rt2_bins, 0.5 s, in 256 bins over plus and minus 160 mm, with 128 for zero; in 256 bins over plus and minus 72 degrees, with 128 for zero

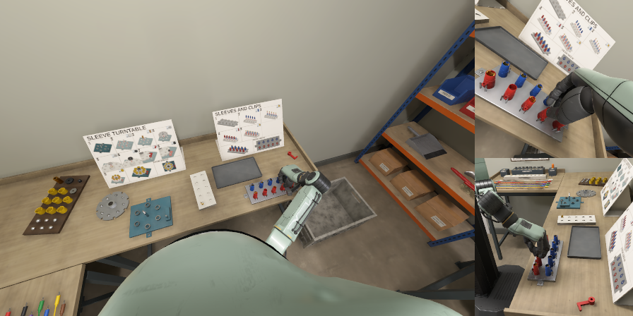R 475 -391 77, 6 0 -100, 100 -1 6, 4, tips 20 48 149, 31 71 150, 8 70 150, -13 50 74. Base. Head -17 52. Camera 102 -22 884, 59 -18 -79, -29 -96 0

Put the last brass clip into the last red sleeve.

0 131 127 138 128 125 128 243 128 128 128 128 129 128 128 129 128 128 128 128 128 128 128 128 128
